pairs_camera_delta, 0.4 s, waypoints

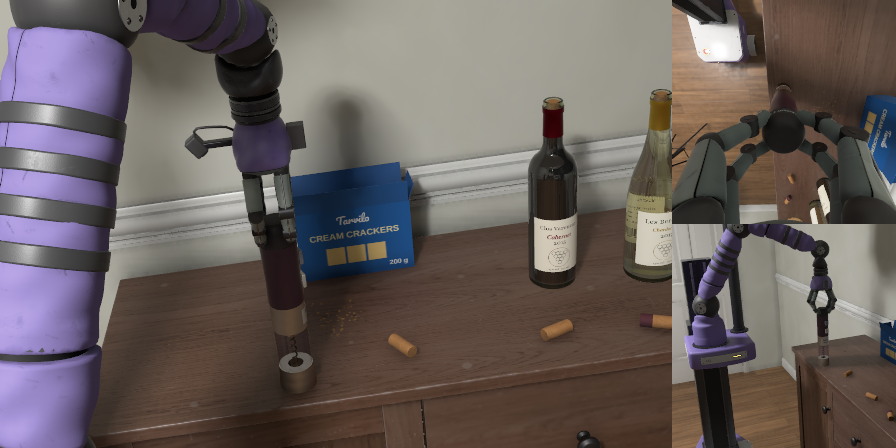R -77 4 1073, 11 88 46, -9 -45 89, 27, tips 20 -21 145, 18 21 145, -18 22 145, -18 -22 145. Camera 735, -11 -88 -46

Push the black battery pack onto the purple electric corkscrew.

position x=+0 y=+2 z=+1 grip=-27 thumb thumb_x=+0 thumb_y=+8 thumb_z=-3 index index_x=+0 index_y=-13 index_z=-4 middle middle_x=+0 middle_y=-13 middle_z=-4 ring ring_x=+0 ring_y=+13 ring_z=-4
